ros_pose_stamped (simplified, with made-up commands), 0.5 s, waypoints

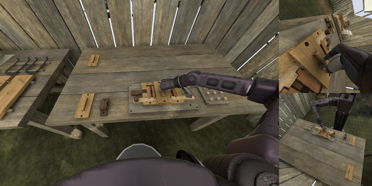R 470 -176 64, 41 4 -91, 0 100 4, 5, tips 12 27 104, 13 51 106, 6 37 53, -9 36 47, -18 35 43. Base. Camera 123 -8 536, 58 -4 -82, -7 -100 0
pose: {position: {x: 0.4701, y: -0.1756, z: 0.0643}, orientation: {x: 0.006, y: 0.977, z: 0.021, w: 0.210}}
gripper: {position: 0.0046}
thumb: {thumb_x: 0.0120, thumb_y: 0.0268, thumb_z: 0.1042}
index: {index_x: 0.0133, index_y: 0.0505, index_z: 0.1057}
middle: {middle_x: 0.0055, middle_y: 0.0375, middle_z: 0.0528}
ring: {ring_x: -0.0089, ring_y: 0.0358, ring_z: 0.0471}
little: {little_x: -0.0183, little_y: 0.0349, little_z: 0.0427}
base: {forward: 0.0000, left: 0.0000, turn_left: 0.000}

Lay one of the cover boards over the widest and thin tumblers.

pose: {position: {x: 0.4699, y: -0.1769, z: 0.0637}, orientation: {x: 0.010, y: 0.977, z: 0.021, w: 0.210}}
gripper: {position: 0.0136}
thumb: {thumb_x: 0.0122, thumb_y: 0.0195, thumb_z: 0.1043}
index: {index_x: 0.0130, index_y: 0.0579, index_z: 0.1053}
middle: {middle_x: 0.0055, middle_y: 0.0370, middle_z: 0.0548}
ring: {ring_x: -0.0090, ring_y: 0.0359, ring_z: 0.0484}
little: {little_x: -0.0181, little_y: 0.0344, little_z: 0.0442}
base: {forward: 0.0002, left: 0.0001, turn_left: 0.000}
